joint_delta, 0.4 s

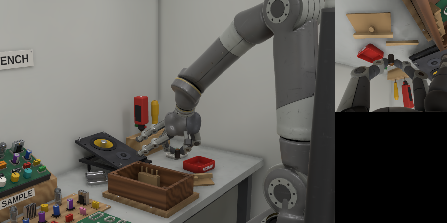R joints 2 0 -8 128 -40 31 -41, 548 -151 900, 42 -31 -85, 66 75 5, 11, tips 0 -18 176, 30 125 157, 0 16 176, -30 125 157. Torso joints 573. Base. Camera -342 869 1341, 66 -72 -23, -74 -68 1

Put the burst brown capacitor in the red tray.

R602546456479705406220489t500518492i500500500m500477490 B500500500
